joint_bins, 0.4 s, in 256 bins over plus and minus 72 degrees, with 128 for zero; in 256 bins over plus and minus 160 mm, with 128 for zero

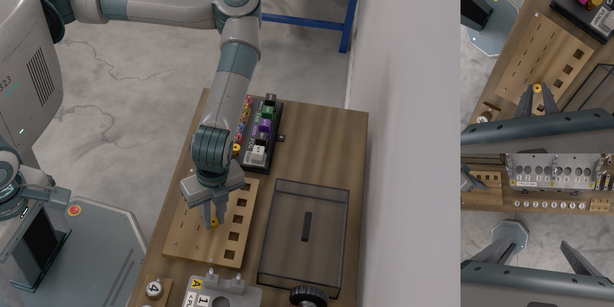R joints 126 70 -89 128 -58 109 -117, 382 -366 316, 0 0 -100, 0 -100 0, 128. L joints 93 11 -103 98 -88 77 42, 552 -38 33, -1 0 -100, 70 72 -1, 22. Torso joints 667. Camera 798 -664 1085, -20 60 -77, 95 32 0

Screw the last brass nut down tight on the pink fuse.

128 128 128 128 128 128 128 255 133 145 128 147 129 128 188 0 128
